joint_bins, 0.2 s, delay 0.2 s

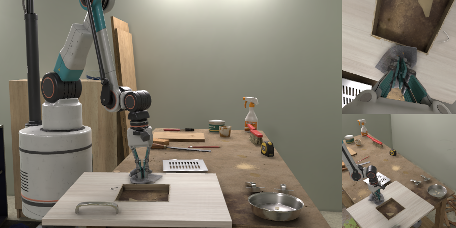R joints 78 35 164 2 87 -134, 139 -448 45, 5 -4 -100, -83 56 -7, 7. Torso joints 54. Camera -566 -1511 414, 61 78 -13, 79 -61 0

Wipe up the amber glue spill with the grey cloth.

128 129 127 128 128 128 15 128
